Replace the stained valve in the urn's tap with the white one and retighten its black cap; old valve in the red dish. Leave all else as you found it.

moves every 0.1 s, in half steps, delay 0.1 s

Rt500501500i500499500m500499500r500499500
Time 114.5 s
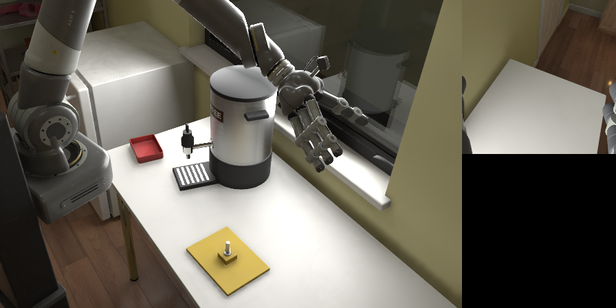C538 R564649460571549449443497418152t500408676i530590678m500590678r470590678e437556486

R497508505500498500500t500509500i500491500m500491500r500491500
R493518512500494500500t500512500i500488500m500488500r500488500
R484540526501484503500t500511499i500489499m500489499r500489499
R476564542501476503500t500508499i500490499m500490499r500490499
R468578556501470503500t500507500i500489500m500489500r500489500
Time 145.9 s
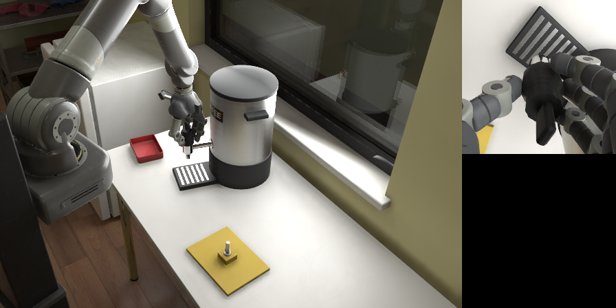C538 R468743587503600501546498589039t500471675i530520676m500533678r470519676e445593535

R502498501497390501500t500515496i500499500m500484497r500499500
R502498501496392503500t500512496i500501500m500485497r500501500
R501496503496394503500t500509497i500503501m500486497r500503501
R501496503496396503500t500506498i500504501m500488498r500505501
R501494503499396502500t500505498i500504501
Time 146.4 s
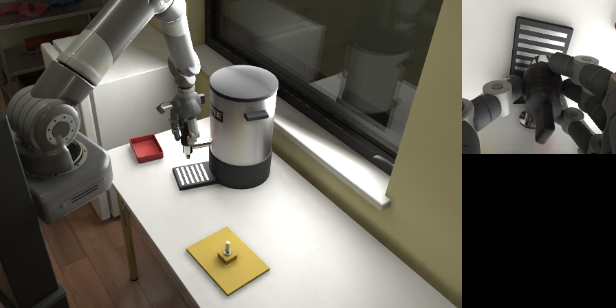C538 R469743588501600501446500584039t500472676i530519676m500534679r470518676e457595528

R500492500500396500500t500506498m500487497r500503501
R500492500498400499500t500509497i500501500r500500501
R500492500498420499500t500512497i500498500m500486497r500498500
R500492500500460500500
hold
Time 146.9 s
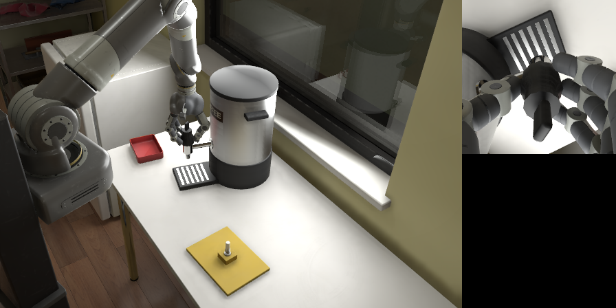C538 R469742588500600500400500506040t500470676i530522676m500533679r470521677e465598523

Rt500510497i500500501m500488497r500500499
Rt500507498i500502501r500502501
R498494499t500504498i500501500m500493498r500501500
R498498499t500501500i500499499m500499500
R498502499501500498500t500499500i500500499m500501500
R496502498501500494500t500498500i500502500m500503500r500502500
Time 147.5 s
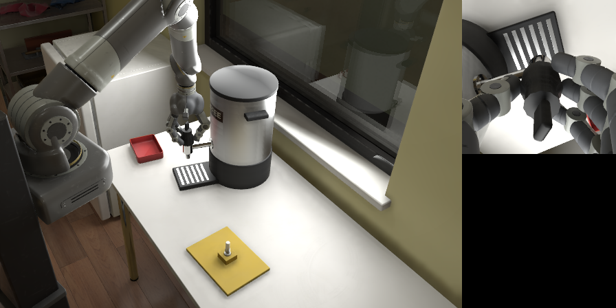C538 R469742588500600500400500502041t500469676i530521677m500534680r470521677e465599523

R496502498502514492500t500497500i500504500m500504500r500504500
R496502498503552495500t500495500i500509501m500506500r500510501
R496502498505582498500t500493499i500512501m500504499r500512501
R498500499505594498500t500495499i500511501m500499499r500510501
R498498499505596498500r500507501
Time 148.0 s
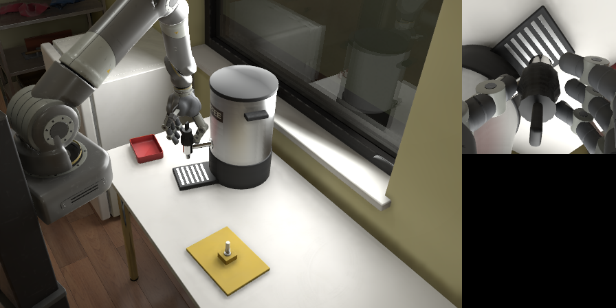C538 R468743588505600502411503546053t500463676i530531677m500539679r470531677e459596527

R498500499508596497500
R498500499510596494500
R498498499512598495500
R498498499513602498500
R500500500513606500500
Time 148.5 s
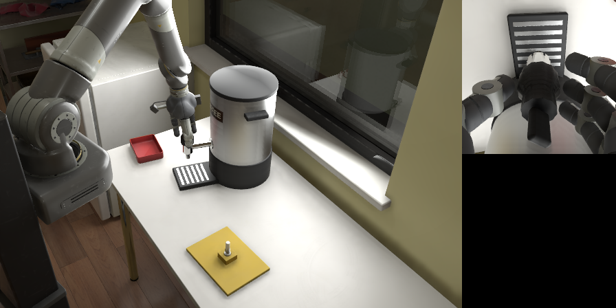C538 R468743588511599504486497599053t500461676i530535678m500537679r470536678e446591533

R500500500512608502500
R500500500512608504500
R500500500514608503500
R500500500514610503500
R498500499513610505500
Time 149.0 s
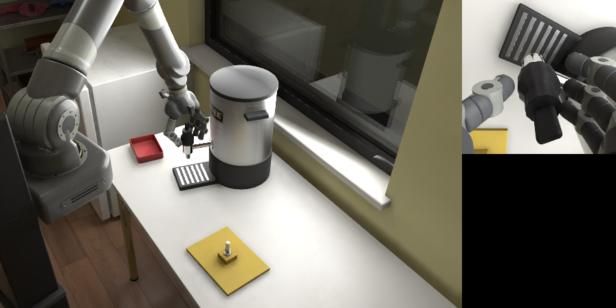C538 R468743588512599504579487559053t500461676i530535678m500537679r470536678e434591539

R500500500513608505500
R500500500513608505500
R500498500509604509500
R502500501501598519500t500501500m500498499r500499500e507514508
R504500502500566518500t500505500i500496500m500494499r500495500
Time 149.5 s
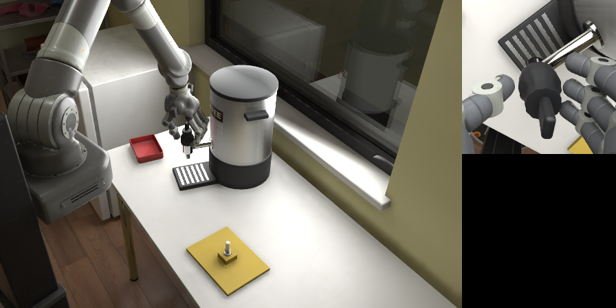C538 R467742588509600503591493460053t500461676i530535678m500537679r470536678e424592543

R504500500500524509500
R498500499499476502500t500505500i500496500m500495500r500495500
R496500498498434499500t500505500i500496500m500496500r500497500
R500500500498408499500t500506499i500498500r500497499
R502500501497394501500t500515496i500494499m500492498r500493498
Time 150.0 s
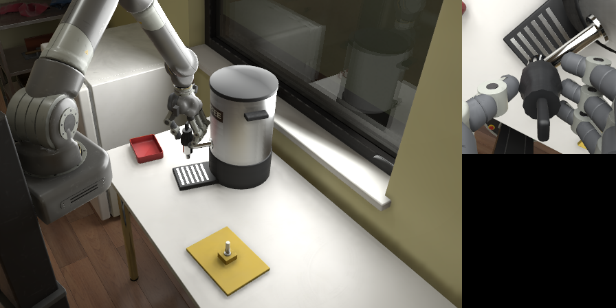C538 R468743588503600501596498472042t500467676i530530678m500532678r470530678e429594543

R500498500497388501500t500519493i500492498m500489497r500491497
R500498500498388499500t500516494i500494498r500493498
R502498501498388499500t500514496i500495499m500485497r500495499
R503498504498390499500t500510497i500499500m500488498r500499500
R501498503497388501500t500519494i500495499m500482496r500495499
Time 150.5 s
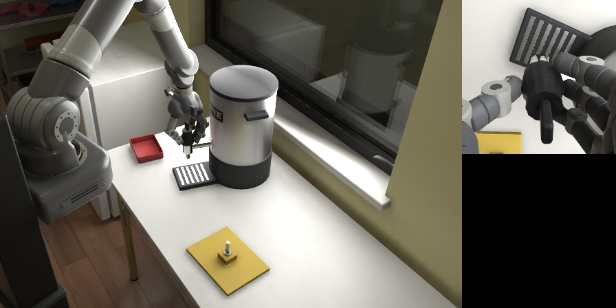C538 R468743587503600501571497570039t500471675i530522676m500534678r470521675e440592537

R500498500497388501500t500524491i500493498m500479494r500493498
R502500501497390501500i500493498m500477494
R501500503497390501500t500521493i500494499m500476494r500496500
R501500503496390503500t500518494i500496499m500477494r500500501
R501498503498388504500t500516495i500497499m500480495r500502501
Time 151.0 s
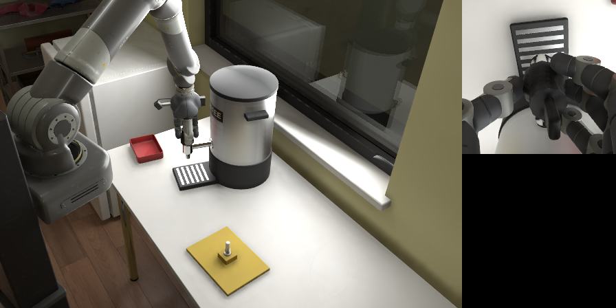C538 R469742587502600500472500596038t500473674i530520676m500535679r470514674e452593531

R499496502499390502500t500513496i500498500m500482496r500503501
R499496502499394502500t500511497i500499500m500484497r500504501
R501496503499398502500t500509498i500500501m500485497
R502496501500402500500t500508498m500484497r500503501
R502498501500428500500t500507498i500501500r500503501
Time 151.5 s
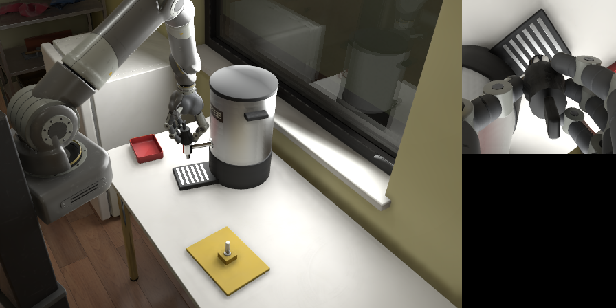C538 R469741588500600500403500525039t500473675i530521677m500535679r470518675e463597525

R500500500500468500500t500507498m500486497
Rt500506498m500487497r500502501
R500498500500500500500t500504499i500502500r500502501
R500498500t500503500i500503501m500486497r500503501
Rt500503499r500502500
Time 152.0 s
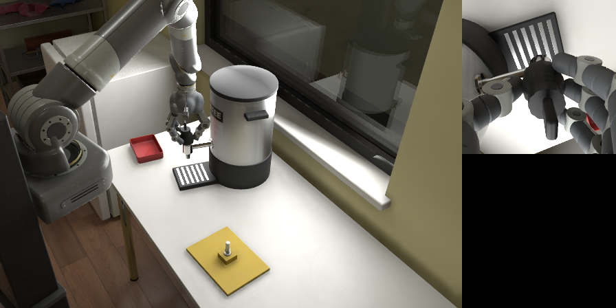C538 R469741588500600500400500501040t500471675i530522676m500534679r470521677e465598523

R500492500t500506499r500501500
R500478500m500488497
R500458500t500508498
R498440499
R501426494500510500500
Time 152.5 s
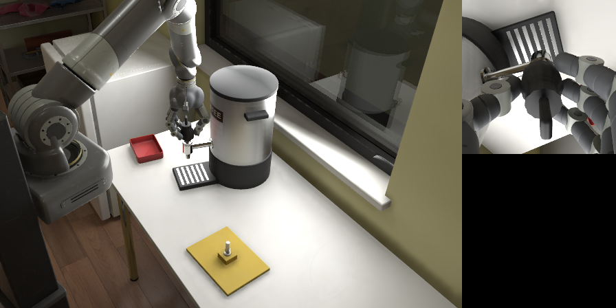C538 R469734588500600500400500502040t500470676i530524677m500533679r470523677e464595521

R503422486500528500500
R503422477499550502500i500499500m500488497r500499500
R503426468499570502500t500509497m500487497r500498500
R504452462500586500500t500510497
R506492458500594500500i500498499m500486496
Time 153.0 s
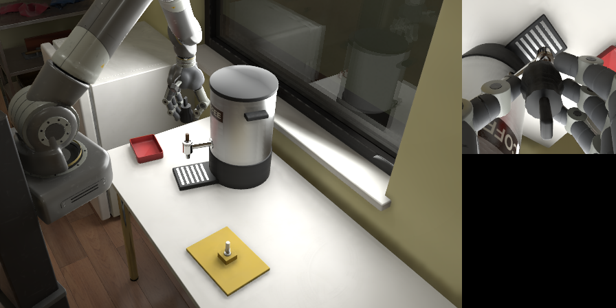C538 R470713582500600501411500545040t500470676i530523677m500533679r470522677e457579511

R506530458499596502500m500486497
R509558457497598501500t500509498i500499500m500487497
R507576456497598501500
R505588457500600500500t500508498
R505596455500600500500i500501500m500488497
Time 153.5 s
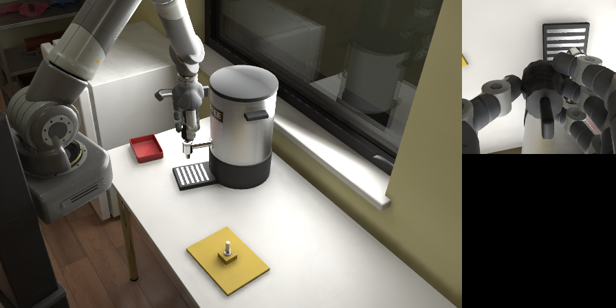C538 R472727570500600500485500599040t500470676i530522677m500533679r470521677e453577514

R507602456500600500500t500507498r500501500
R507604456501600498500t500506498m500489497
R506606458501600498500
R505608457501598498500t500507498m500487497
R506608458501596498500t500509498i500499500m500486497r500499500
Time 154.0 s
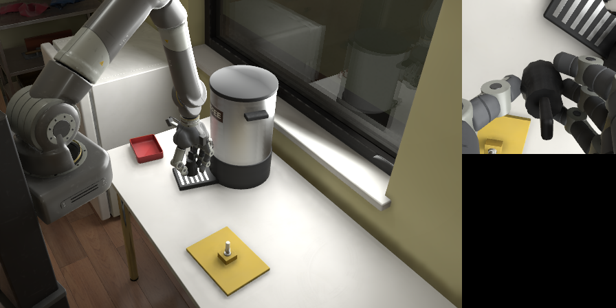C538 R473756558499600500574501567040t500470676i530523677m500533679r470522677e454592528

R505602464501580498500t500511497r500498499
R504592475501554498500i500498500
R500572487500530500500m500485496
R500550496500512500500t500509498m500487497
R500532500t500508498i500501500r500501501
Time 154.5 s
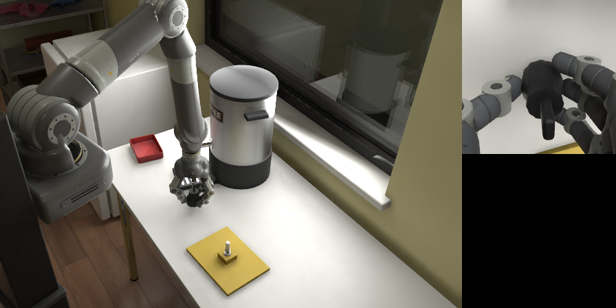C538 R475781551500600499598501518039t500471676i530521677m500533679r470520676e461614537

R498520499t500507498
R500510500m500488497
R500506500t500506498i500501500r500501500
Rt500508498m500488497
Rt500510498m500487498r500499500
Rt500512496i500498499m500486497r500498499
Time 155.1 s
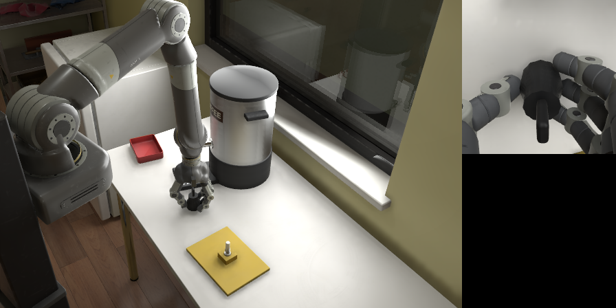C538 R475785551500600500598500518039t500470676i530523677m500532678r470521677e462618538

Rt500509499i500503501m500490499r500503501
Rt500495504i500520505m500506504r500522505
Rt500464507i500559504m500532505r500559505
Rt500448503i500582489m500545502r500583490
Rt500446496i500573481m500546497r500574481
Rt500465493m500530494
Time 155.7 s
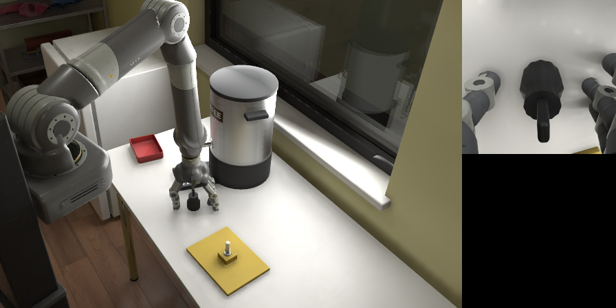C538 R475785551500600500598500518110t500435683i530590678m500568683r470590679e461618538

Rt500478493i500519488m500516496r500518488
Rt500490496i500512491r500514489
Ri500509493r500510492
R500490500503502499500t500507499m500492499
R500478500505508496500t500512500m500488500
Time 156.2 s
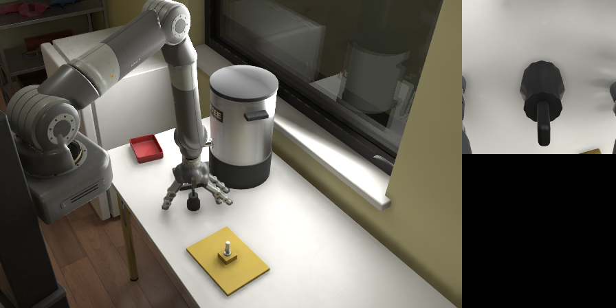C538 R474785551500600500598500518152t500408676i530624658m500590679r470624658e462619538

R499456502508518493500t500511499m500490499
R495430504513528489500t500509499m500490499
R495412518518538487500t500508500m500489500
R489404537523544487500t500507500m500488500
R487404554524544488500t500507500m500488500
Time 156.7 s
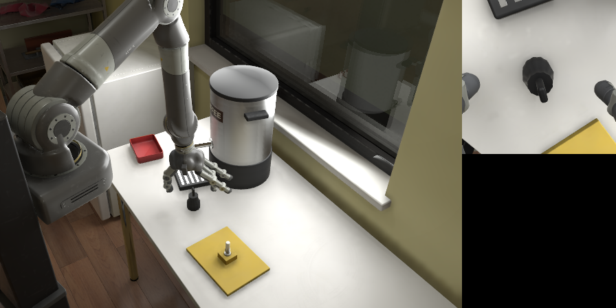C538 R474767554511599511599490491124t500424676i530625657m500571678r470625657e458604534

R485406562526544489500t500507500m500488500
R485410567528544490500t500507500m500488500
R484412573530542491500t500508500m500488500
R485420576531540492500t500508500m500488500e443454492
R483426575531538494500t500509500m500488500e448464495
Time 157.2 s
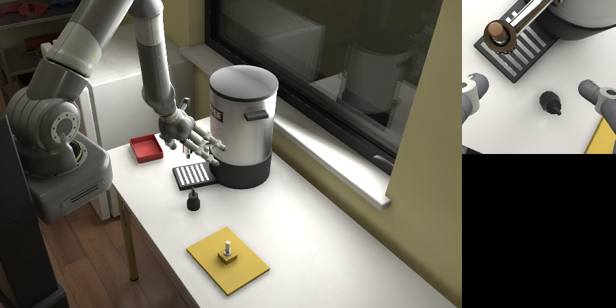C538 R470742573529591529585489448095t500434676i530625657m500552678r470625657e444584528

R485442567527532496500t500509500m500488500e463478497
R489466551522524498500t500510500m500488500e483494502
R494492533514514499500t500510500m500488500e498508508
R499514515507506499500t500509500m500488500e510518515
R500518504t500511500m500488500e512518511
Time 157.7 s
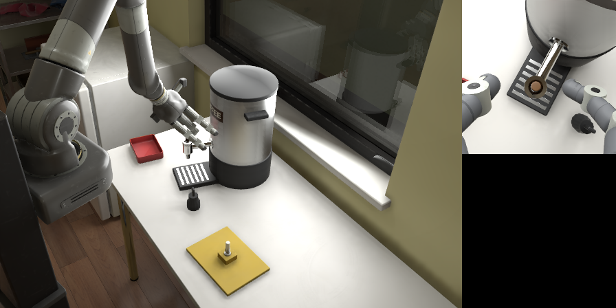C538 R467732587539584538570500428064t500447676i530625657m500534678r470625657e435580529

R500510500t500512500m500494500e509510505
Rt500512500m500495500e502502501
Rt500512500m500496500
Rt500513499
Rt500513499
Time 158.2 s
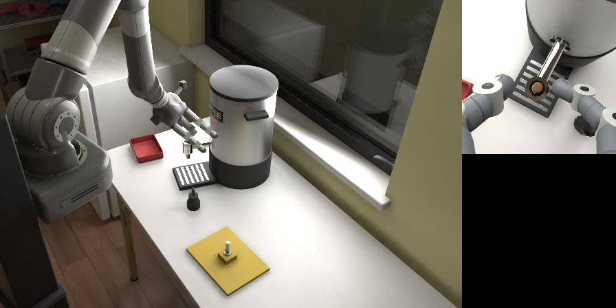C538 R467734587540584538570500428038t500463677i530625657m500524678r470625657e437582530

Rt500504499m500494499r500499500
Rt500509497i500497503m500482494r500495504
R500508500t500505500i500500499m500496500r500501500
R500518500t500503501i500500499m500498502
R500526500t500502501i500502498m500501503
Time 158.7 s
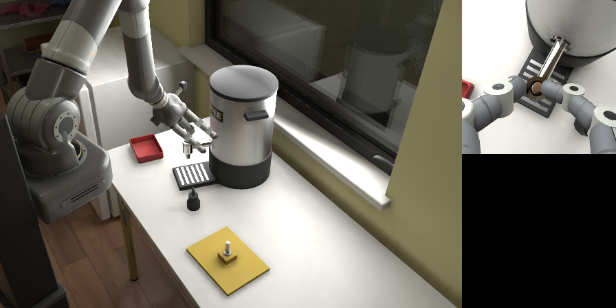C538 R467735587540584538570500428016t500474675i530623658m500513676r470623658e437582531

R500532500t500504501m500497501
R500528500t500505500m500495500
R500522500t500505500m500499500
R499512502t500505500
Rt500505500
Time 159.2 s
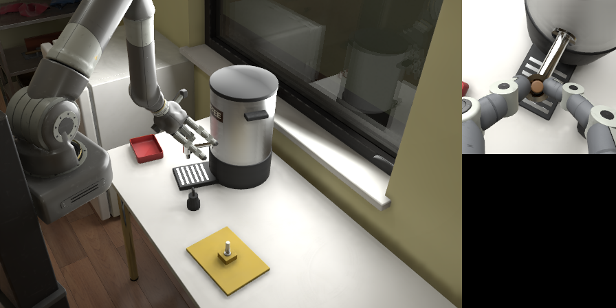C538 R467742587540584538570500428011t500479676i530625657m500514679r470625657e440588534

Rt500505500
R500502500t500504498i500499501m500491496r500499501
Rt500513494i500494505m500475488r500494505
Rt500523488i500493506m500462478r500493506
Rt500526487i500492506m500458475r500492506
Ri500492506m500459475r500492506
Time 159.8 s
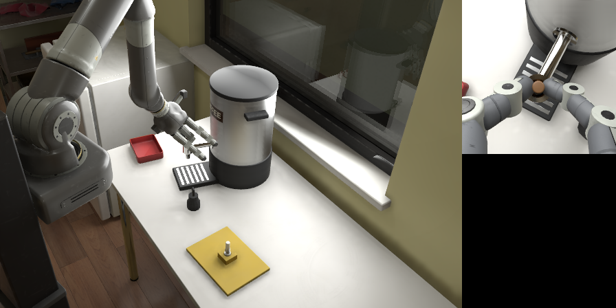C538 R467742587540584538570500428007t500483675i530620660m500513678r470620661e441589535

Ri500492506r500492506
Ri500492505r500492505
Ri500492505r500492505
R498492499i500492505r500492505
R498482499i500492505r500492505
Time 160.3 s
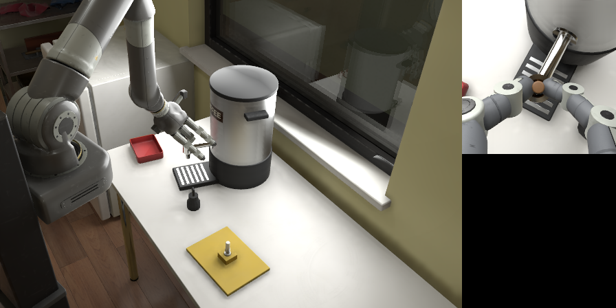C538 R467742587540584538570500428006t500483675i530608669m500512678r470608669e440589535

R502472501i500492505r500492505
R500466500i500492504r500493504
R500464500
R498460499
R496456498
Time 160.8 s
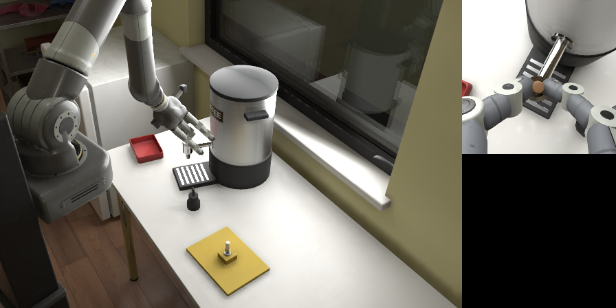C538 R467736587539584538570500428006t500483675i530597676m500512678r470598675e438584532

R496454498
R487468511500496500500
R469482529499488502500
R444492550496480503500
R423502568497472501500
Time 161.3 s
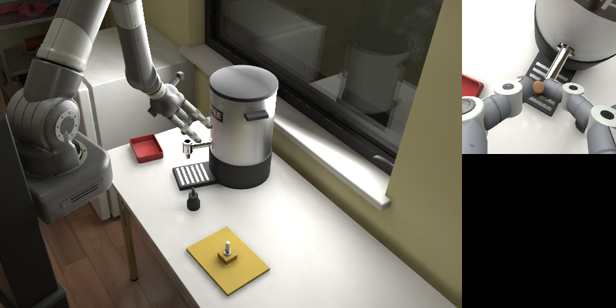C538 R464726590537584540573500431006t500483675i530596676m500512678r470597676e431576527

R412520576497466501500
R415540575497464501500
R422558570499464502500
R428572564502464501500
R433582559504464502500
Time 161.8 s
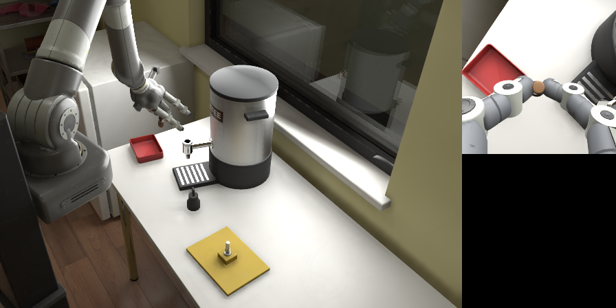C538 R441734610523585547590499457006t500483675i530596676m500512678r470597676e426585537

R437590555504466500500
R446590546504470500500
R458586537504478500500
R477570522504486500500
R492550507
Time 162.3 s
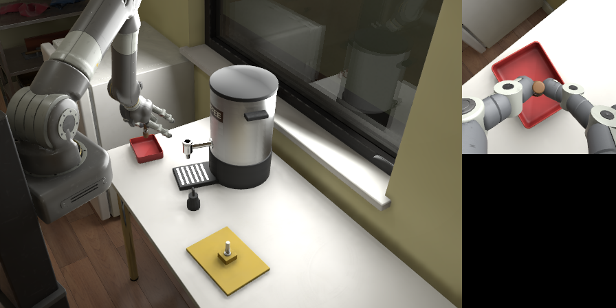C538 R424758625509584553599499485006t500483675i530596676m500512678r470597676e432610550

R501528498
hold
hold
R501516498
R501532498t500521490i500498501m500467482r500499500
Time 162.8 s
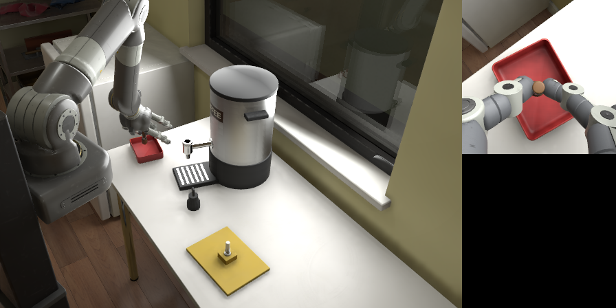C538 R423765626507583555599499488006t500483675i530596676m500512678r470597676e435617552

R502538501t500515493m500474488
R502536501t500512495m500479491r500499500
R501528498t500510496m500482492r500498500
R500518500t500508497m500484494
R500508500t500507497m500486494
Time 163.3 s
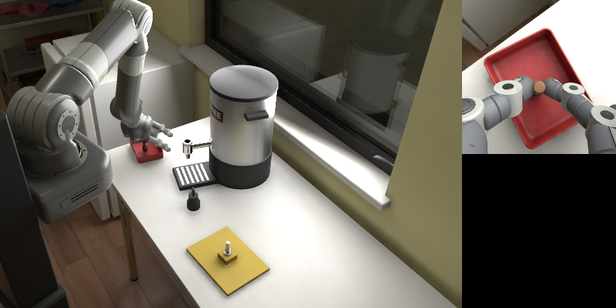C538 R423775626507583555599500488007t500483675i530594677m500513678r470595676e436626554

Rt500506498m500487495
Rm500488496r500501500
R501506498499500502500t500506498m500489496
Rm500490496
Rt500505498
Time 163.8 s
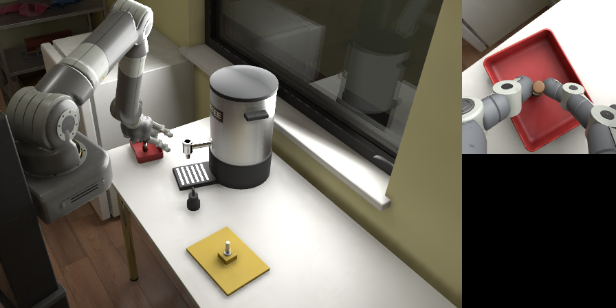C538 R423775626507583555599500488008t500482675i530594677m500513678r470595676e437626554

Rt500504498m500492497
R499502497t500501499m500497499
R499498497t500499500m500501500
R500498500t500498500m500502500
R500494500t500497500m500503500
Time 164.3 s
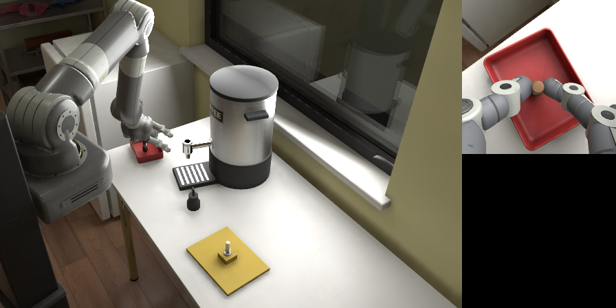C538 R423775626507583555599500488010t500481675i530594677m500514678r470595676e437626554

R501482498t500496500m500504500
R501466498t500492500i500515492m500511500r500514492
R501446498500502500500t500494501i500517491m500509500r500517491
R501434489497508501500i500517490r500517490
R503438468494526503500i500516489r500514490
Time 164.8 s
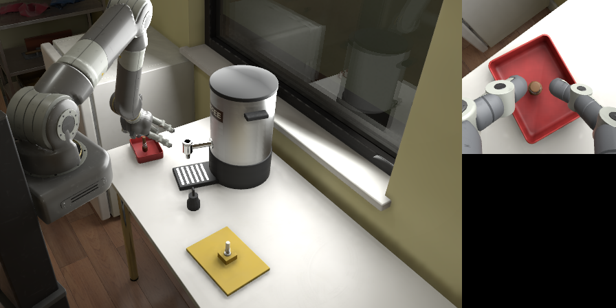C538 R423767625507583555599500487026t500474676i530605671m500523678r470605671e436619552

R504450446488544505500t500499500i500513490r500513490
R505472430488558505500i500510492
R506490420489568503500r500506496
R511498411490572502500i500504496r500503498
R515498404495574497500i500502498
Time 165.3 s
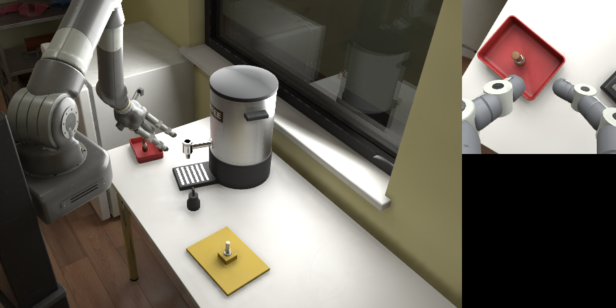C538 R425756610524588541584502446030t500472676i530623659m500525678r470623658e419602550

R526500394499570493500
R539502387500562491500i500503497
R552502389500548491500
R560500391502536492500
R565502394501526494500
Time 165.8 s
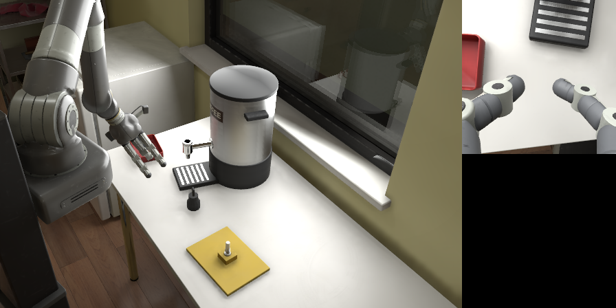C538 R434756580546587519539500408030t500472676i530622659m500525678r470625657e408599550

R570502397501518494500
R573502400
R575500404500504500500
R578500403
R580502404
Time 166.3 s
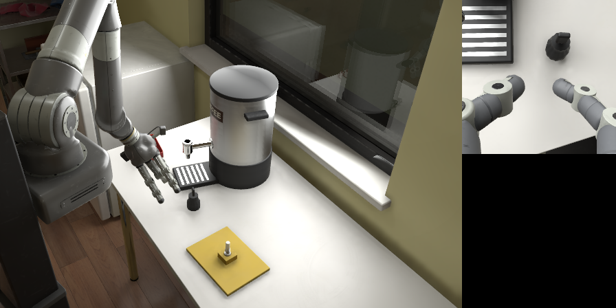C538 R454756552551585514525500403030t500472676i530622659m500525678r470625657e421599548

R577502405
R577500405
R577500405
R580500404
R579500406
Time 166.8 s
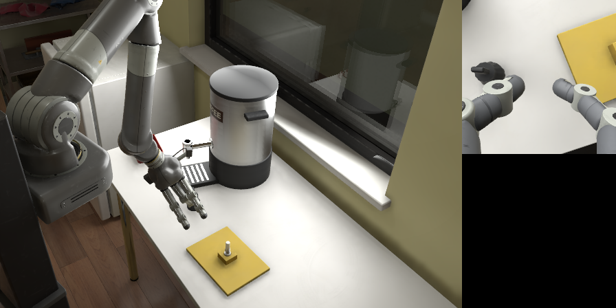C538 R476756525551585513525500403030t500472676i530622659m500525678r470625657e449602538

R577500405
R578502403e578510430
R577502405
R564510421
R550522440
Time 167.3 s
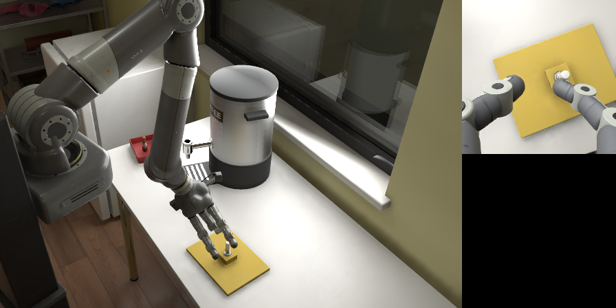C538 R498757499551585513525500403030t500472676i530622659m500525678r470625657e473604518

R529532466
R511534488e517540502
R501522498e505528512
Re500512504
R499500502
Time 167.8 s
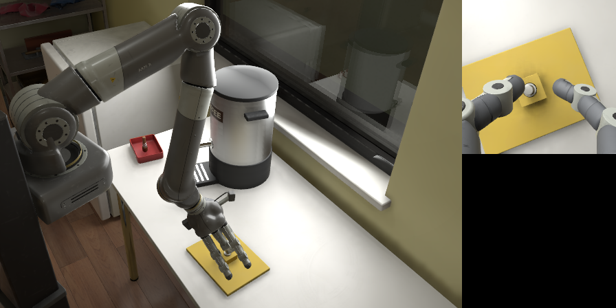C538 R505764490551585513525500403030t500472676i530622659m500525678r470625657e482612512

hold
hold
hold
R497502505
R493506510
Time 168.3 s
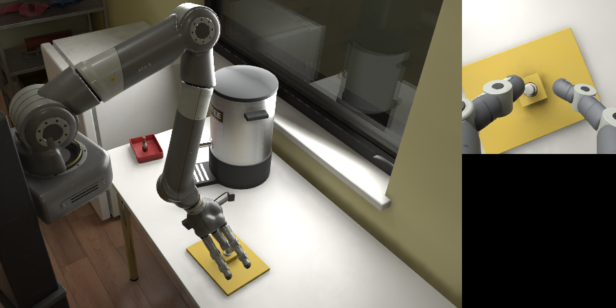C538 R505764490551585513525500403030t500472676i530622659m500525678r470625657e481612512

R492508511
R493506510
R497502505
hold
hold
